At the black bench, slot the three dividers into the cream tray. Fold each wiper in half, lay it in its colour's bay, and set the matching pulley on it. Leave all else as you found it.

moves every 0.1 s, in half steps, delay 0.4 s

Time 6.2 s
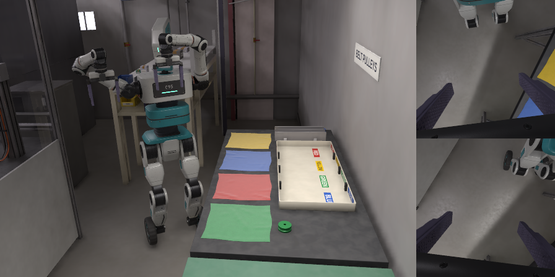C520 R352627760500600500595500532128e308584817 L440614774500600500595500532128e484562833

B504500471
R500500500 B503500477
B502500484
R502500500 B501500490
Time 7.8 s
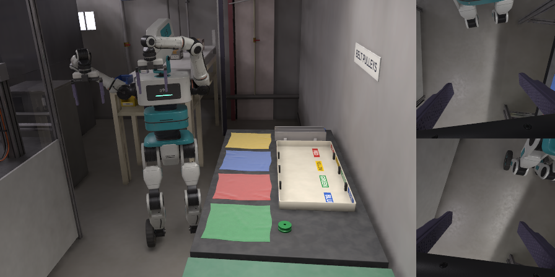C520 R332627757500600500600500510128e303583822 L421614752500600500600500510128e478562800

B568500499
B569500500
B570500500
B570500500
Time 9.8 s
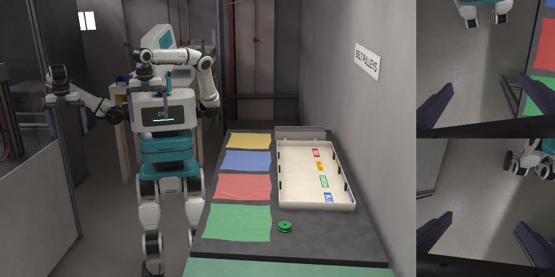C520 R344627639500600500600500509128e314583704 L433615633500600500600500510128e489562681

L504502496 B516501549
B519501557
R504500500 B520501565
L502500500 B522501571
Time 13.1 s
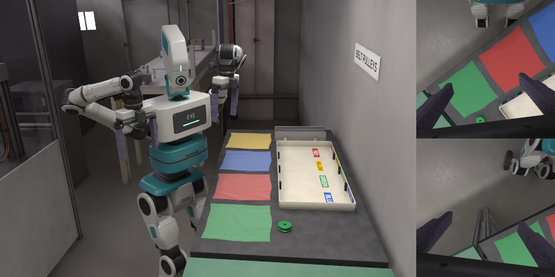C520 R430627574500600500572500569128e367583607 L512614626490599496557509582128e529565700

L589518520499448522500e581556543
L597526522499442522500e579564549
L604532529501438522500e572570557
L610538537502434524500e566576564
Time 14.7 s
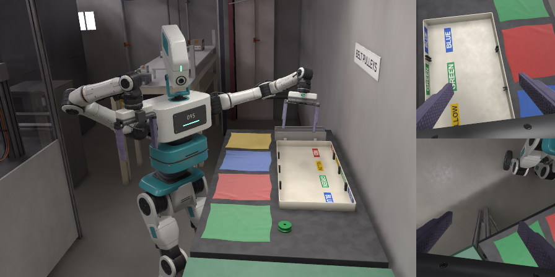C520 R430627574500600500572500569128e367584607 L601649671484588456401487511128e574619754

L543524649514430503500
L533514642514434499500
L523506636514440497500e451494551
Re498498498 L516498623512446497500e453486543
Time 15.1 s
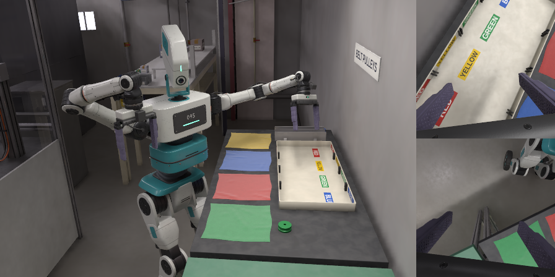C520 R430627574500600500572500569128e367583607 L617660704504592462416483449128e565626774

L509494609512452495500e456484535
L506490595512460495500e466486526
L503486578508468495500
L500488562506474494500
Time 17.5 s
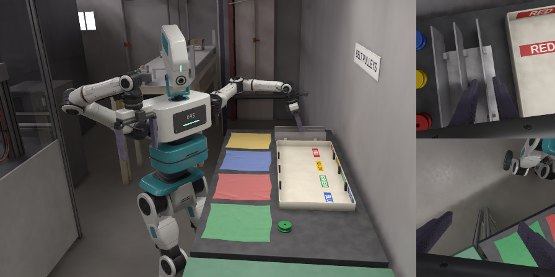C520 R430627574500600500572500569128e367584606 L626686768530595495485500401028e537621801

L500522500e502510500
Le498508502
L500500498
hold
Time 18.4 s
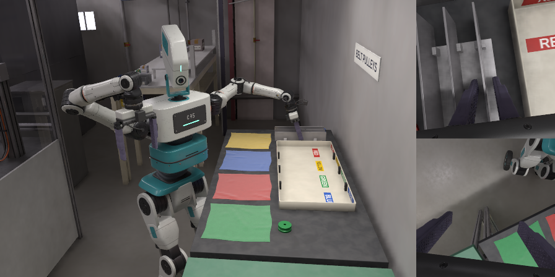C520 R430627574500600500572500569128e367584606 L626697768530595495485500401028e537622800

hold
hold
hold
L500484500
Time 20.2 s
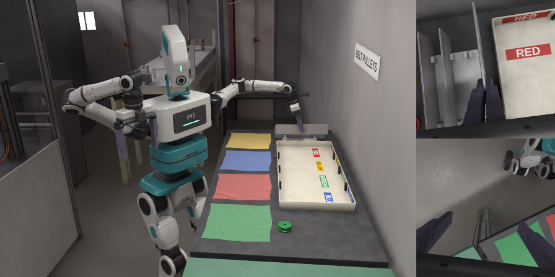C520 R430627574500600500572500569128e367584606 L626683758530595495485500401004e540621799

L490500407
L492500413
L493500419
L494500433
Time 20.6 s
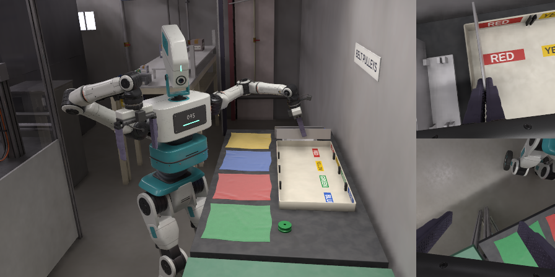C520 R430627574500600500572500569128e367583606 L624683739530595496485500401004e548624793

L493500447
L494506462
L496512470
L495518478
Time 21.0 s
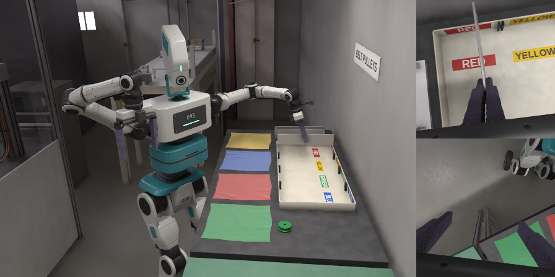C520 R430627574500600500572500569128e367583606 L622683720530595496485500401004e558628784

L497518484
L499512492
hold
hold
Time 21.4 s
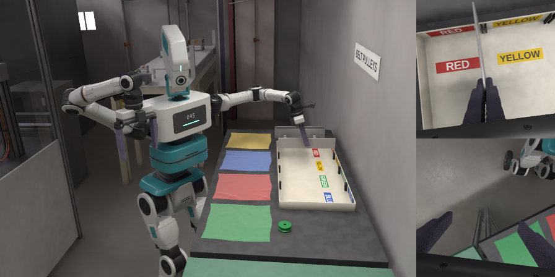C520 R430627574500600500572500569128e367584606 L621685711530595495485500401004e563630778

hold
L500504500
L500512500
L500518500
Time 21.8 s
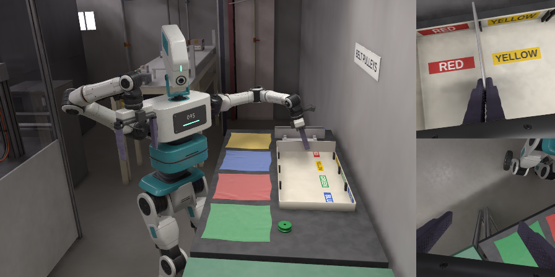C520 R430627574500600500572500569128e367584606 L620688708530595495485500401004e564631777

L500518500
L498518500
L500518500
L500518500
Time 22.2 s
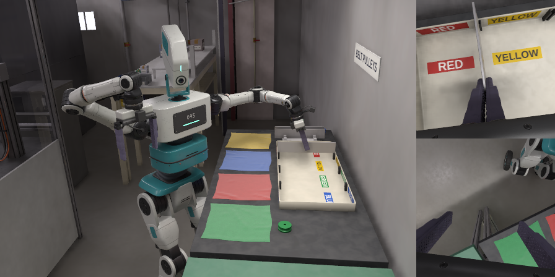C520 R430627574500600500572500569128e367584606 L620690708530595495485500401004e564631777

L500520500
L500520500
L500518500
L498510500
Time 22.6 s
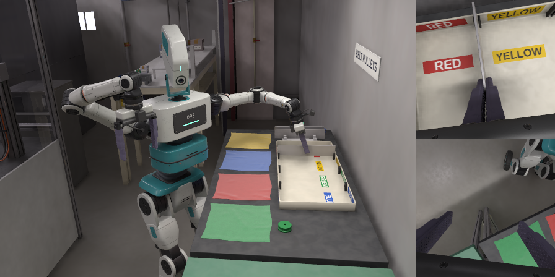C520 R430627574500600500572500569128e367584606 L620694708530595495485500401004e564632777

hold
hold
L500500500
hold
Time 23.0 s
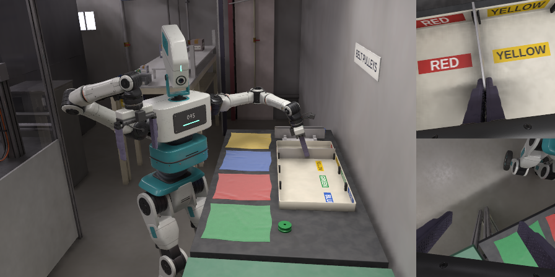C520 R430627574500600500572500569128e367584606 L620698708530595495485500401004e564632777

L500502500
L500506500
L500508500
L500510500
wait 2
L500504500
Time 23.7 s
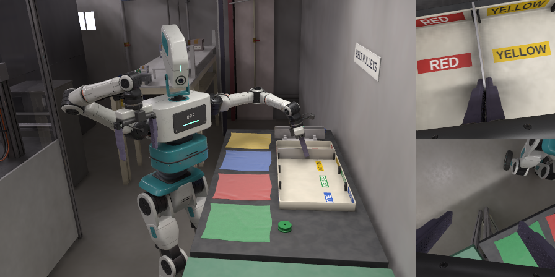C520 R430627574500600500572500569128e367583606 L620698708530595495485500401004e563632777

L500500500500500500524
hold
hold
hold
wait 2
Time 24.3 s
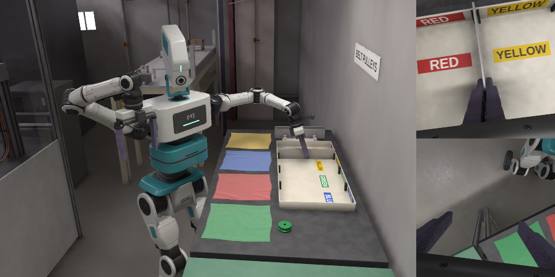C520 R430627574500600500572500569128e367584606 L620698708530595495485500401004e563632777

hold
hold
hold
L500474500
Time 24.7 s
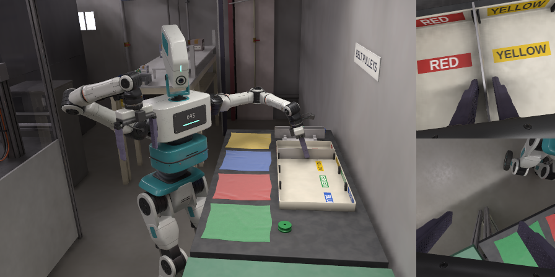C520 R430627574500600500572500569128e367584606 L620698708530595495485500401028e563632777

L500448500
L500440500
L500446502
L503452518
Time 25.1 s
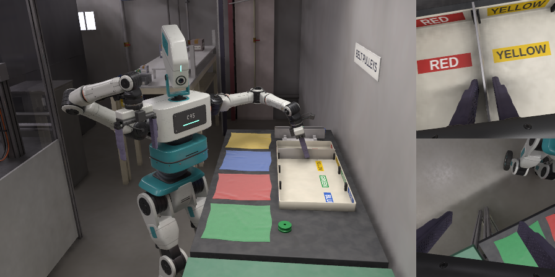C520 R430627574500600500572500569128e367584606 L620698708530595495485500401028e563632777

L504460536
L505476552
L506492565
L507500575
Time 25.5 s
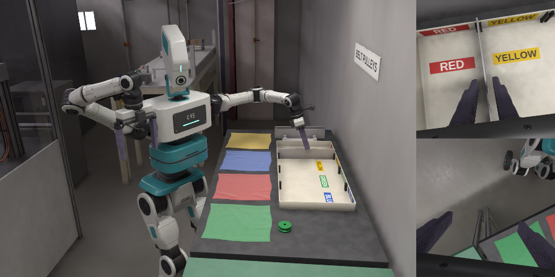C520 R430627574500600500572500569128e367584606 L620685709530595495484500401028e564631777

L509500585e457486545
L508500593e453488543
L510500597
L510502601
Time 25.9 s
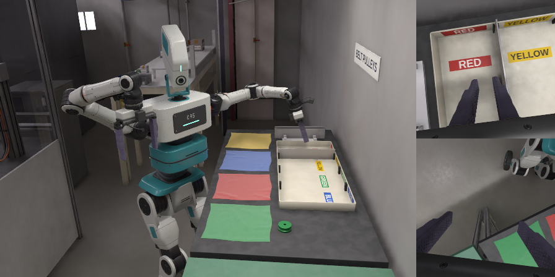C520 R430627574500600500572500569128e367584606 L622681721530595495485500401028e558628784

L509502603
L510500601
L510498597
L508500589e471498516
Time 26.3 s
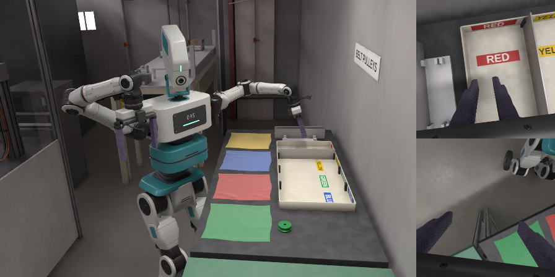C520 R430627574500600500572500569128e367584606 L624681742530595495485500401028e548624793

L509500579e481504511
L508500569
L506502557
L505518544
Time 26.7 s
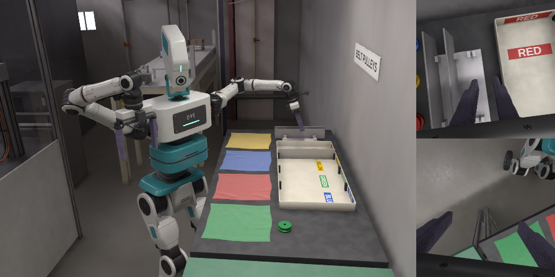C520 R430627574500600500572500569128e367584606 L626681764530595495485500401028e539621799

L506536530
L505546516
L502548504
L500550500
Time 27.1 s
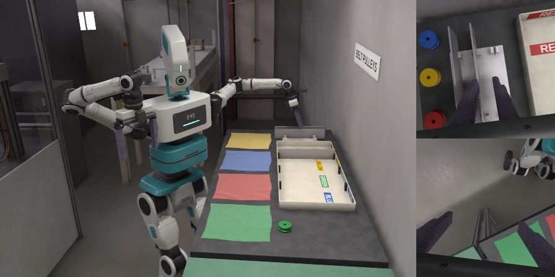C520 R430627574500600500572500569128e367584606 L628682778530595495485499401028e535621801

L498550498
L498532498
L500510500
hold
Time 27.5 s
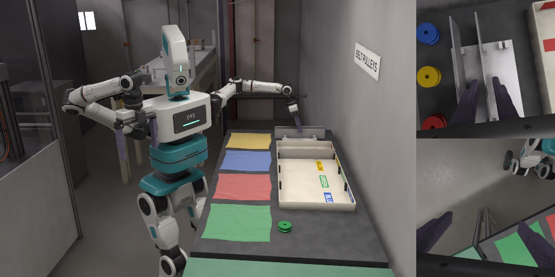C520 R430627574500600500572500569128e367584606 L628692781530595495485500401028e535622801

hold
L500500500500500500472
hold
hold
hold
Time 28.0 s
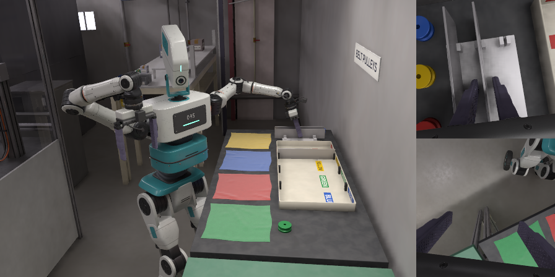C520 R430627574500600500572500569128e367584606 L628697781530595495485500401028e536622801

hold
hold
hold
hold
L500484500e498506502
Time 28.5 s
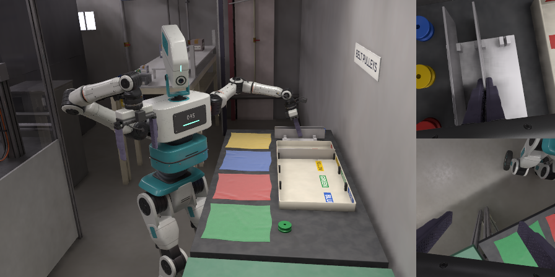C520 R430627574500600500572500569128e367584606 L628697781530595495485500401004e536622801

L500468500
L500460498
L500458498
L499454490
L497452480
L496458466
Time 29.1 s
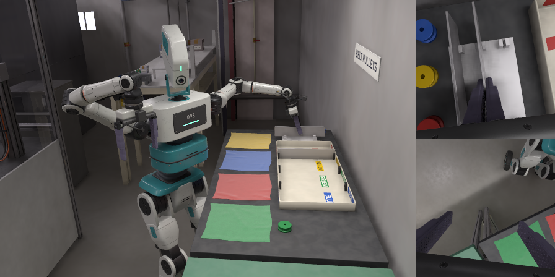C520 R430627574500600500572500569128e367583606 L628693781530595495485500401004e535622802

L495466454
L493480445
L494492441
L494498435e519510491
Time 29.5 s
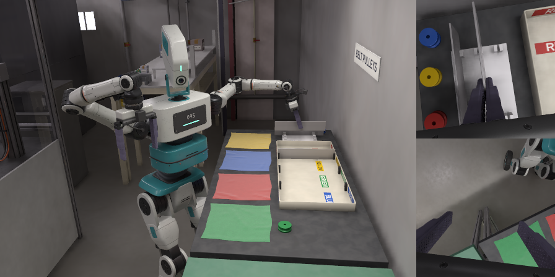C520 R430627574500600500572500569128e367583606 L628683778530595495485500401004e535621802

L493498425
L491496417
L490498411
L488498407
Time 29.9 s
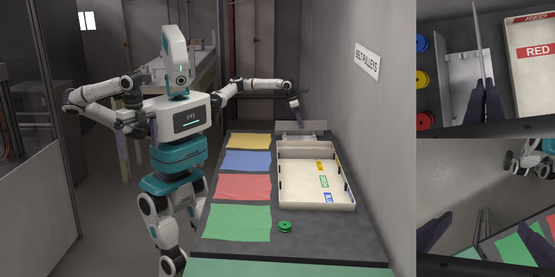C520 R430627574500600500572500569128e367583606 L626680766530595496485500401004e537621800

L488498403
L488498399
L489498395
L489498393
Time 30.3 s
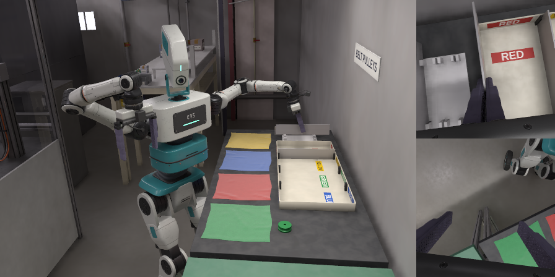C520 R430627574500600500572500569128e367583606 L624680747530595496485500401004e544623797

L489498395
L489498397
L488498399
L488498403
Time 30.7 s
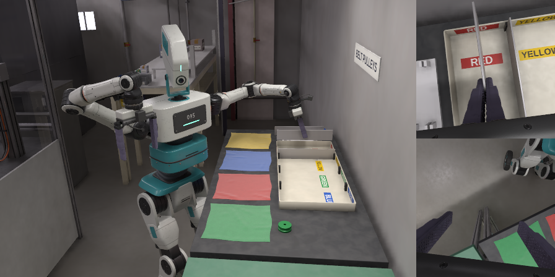C520 R430627574500600500572500569128e367583606 L621679724530595495485500401004e554626788

L488498407
L490498413e532508432
L491498421
L491498429
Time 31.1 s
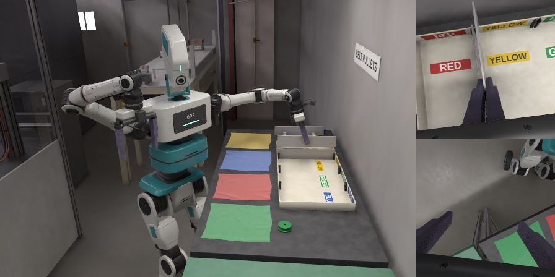C520 R430627574500600500572500569128e367583606 L619679702530595495485500401004e566631773

L490500437
L492504443
L493510449
L495518460
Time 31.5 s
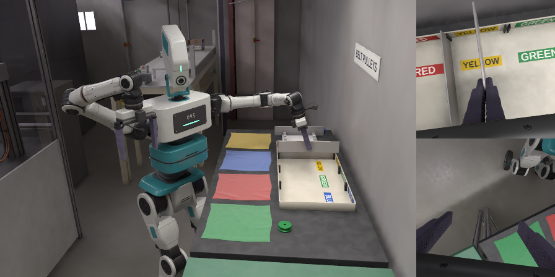C520 R430627574500600500572500569128e367584606 L616679683530595495485500401004e574634758

L494524468
L495530478
L497532486
L498520496
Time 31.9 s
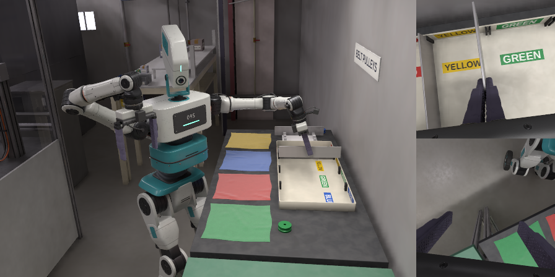C520 R430627574500600500572500569128e367584606 L615681671530595495485500401004e576635746

hold
L500498500
hold
L500500500
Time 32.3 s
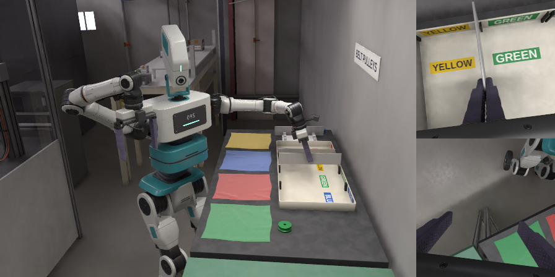C520 R430627574500600500572500569128e367584606 L614688667530595495485500401004e577638742

L500506500
L500514500
L500518500
L500518500
L500518500
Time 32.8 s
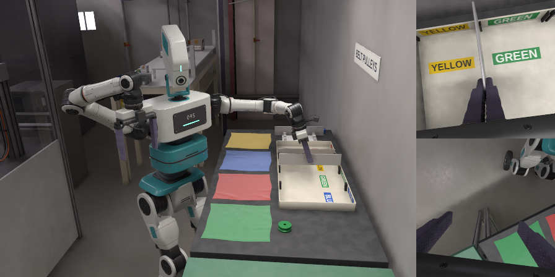C520 R430627574500600500572500569128e367584606 L614688667530595495485500401004e577638742

L500518500
L500520500
L500520500
L500518500
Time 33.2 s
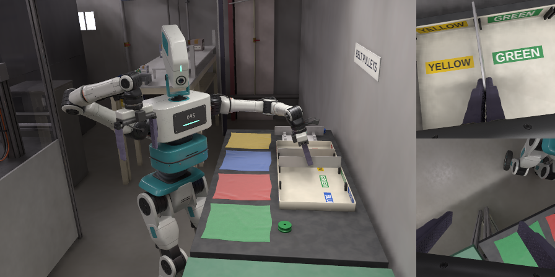C520 R430627574500600500572500569128e367584606 L614691667530595495485500401004e576639742

L500516500
L498514500
L498512500
L498508500
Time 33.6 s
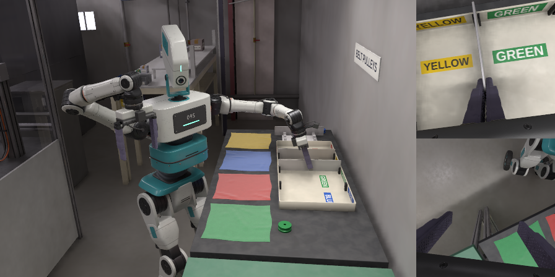C520 R430627574500600500572500569128e367584606 L614696667530595495485500401004e576641743

hold
hold
L500504500
L500500500500500500524
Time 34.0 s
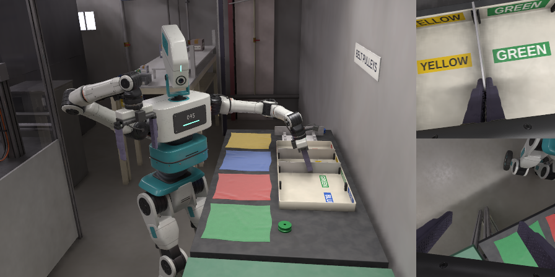C520 R430627574500600500572500569128e367584606 L614699667530595495485500401004e576642743

hold
hold
hold
hold
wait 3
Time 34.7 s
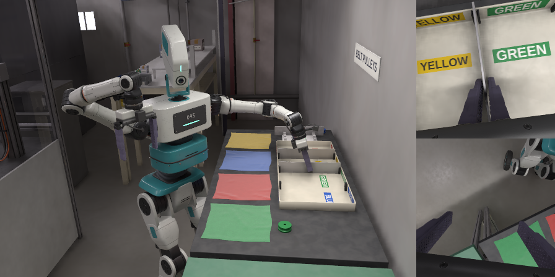C520 R430627574500600500572500569128e367584606 L614699667530595495485500401022e576642743

L500472500
L500446500
L498440500
L500446504
L503452520
L504460538
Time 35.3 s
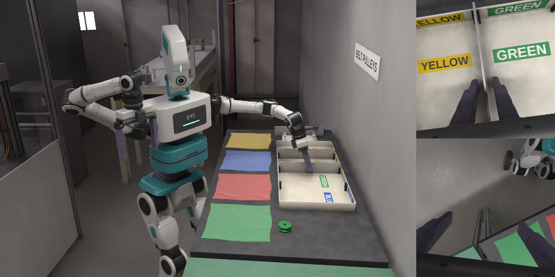C520 R430627574500600500572500569128e367584606 L614696667530595495485500401028e576641743

L505476554
L508492563
L509500571
L509500577
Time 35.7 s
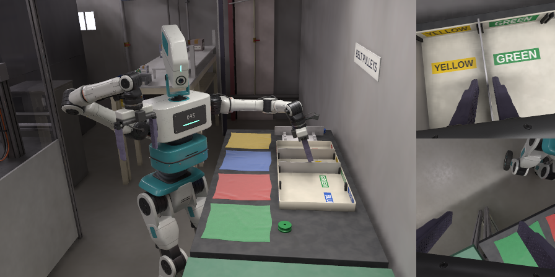C520 R430627574500600500572500569128e367584606 L614684669531595495485500401028e577637744

L509500585
L510502591
L512500597
L512500599
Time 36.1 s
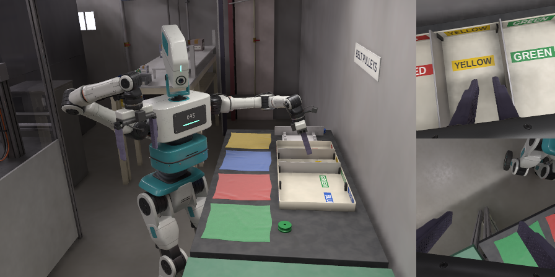C520 R430627574500600500572500569128e367584606 L616681682531595495485500401028e574635756

L512500601
L511500605
L511500607
L513500607e444480555
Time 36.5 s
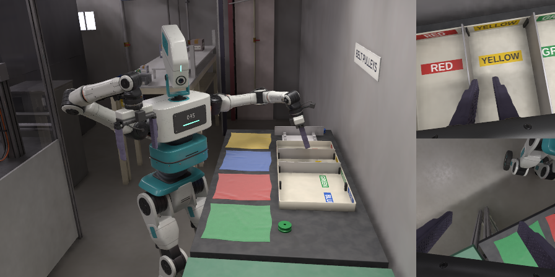C520 R430627574500600500572500569128e367584606 L618681702531595495485500401028e567632773

L513500607
L513500607
L513500607
L513500603
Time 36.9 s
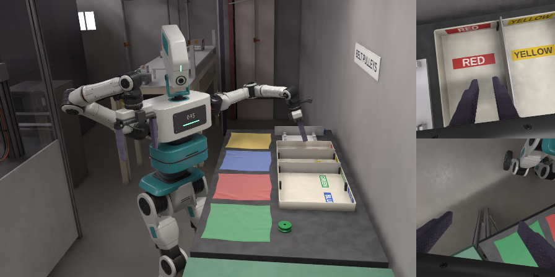C520 R430627574500600500572500569128e367584606 L621681725531595495485499401028e555626788

L512502599
L512500595
L512500591e477500513
L511500585e483502509
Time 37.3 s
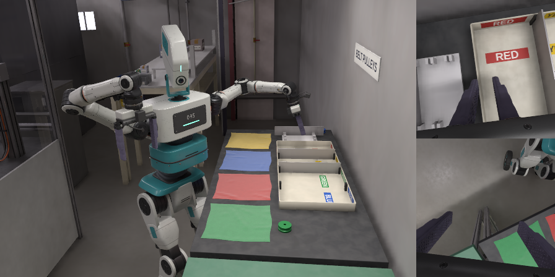C520 R430627574500600500572500569128e367584606 L624681749530595495485499401028e543622797

L509500579e486500507
L509500573e494502504
L510500563e498506502
L509504553e496506502
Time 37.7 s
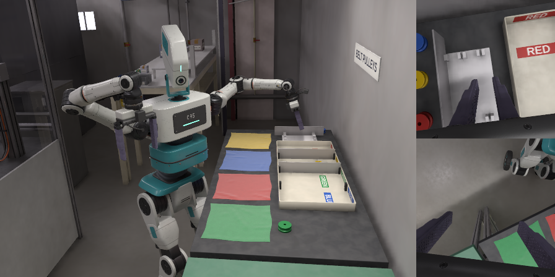C520 R430627574500600500572500569128e367584606 L627681770530595495484499401028e537620801

L507518545e500502500
L504534534502500500500
L503544518
L502548506
